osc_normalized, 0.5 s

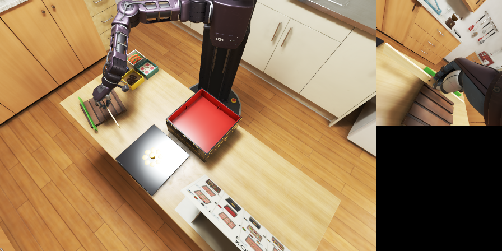R 554 -488 113, 7 -7 -100, 69 -72 10, 0, tips 12 33 105, 20 46 106, 6 47 105, -8 34 50, -18 34 45. Base. Camera 976 -43 879, -46 -7 -89, -18 98 2

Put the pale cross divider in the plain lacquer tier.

[0.090, 0.700, 0.133, -0.005, -0.002, -0.016, 1.00, 0.000, 0.000, 0.000, 0.000, 0.000, 0.000, 0.000, 0.000, 0.000, 0.000, 0.000, 0.000, 0.000, 0.000, 0.000, 0.000, 0.000, 0.000]
